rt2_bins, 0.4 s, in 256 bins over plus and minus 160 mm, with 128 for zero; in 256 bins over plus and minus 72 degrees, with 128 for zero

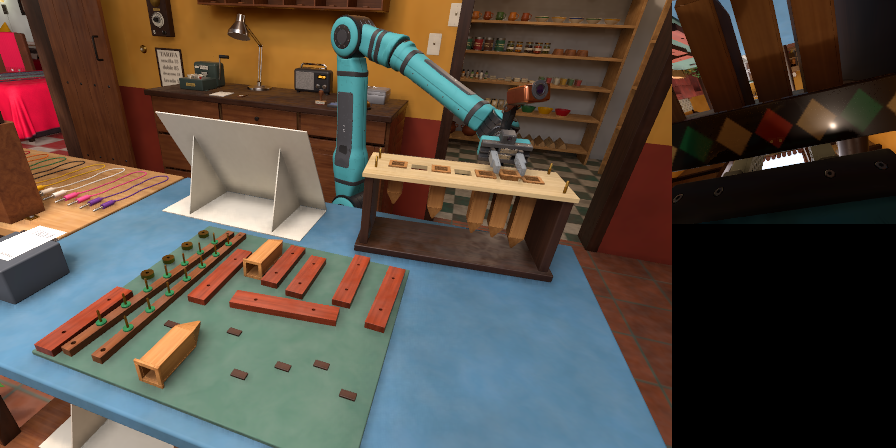R 572 313 998, 97 -20 -16, 20 98 0, 41. Base. Camera 1351 -55 1248, -88 -1 -47, -3 100 4

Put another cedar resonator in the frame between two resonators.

0 128 128 127 128 128 128 132 128 128 128
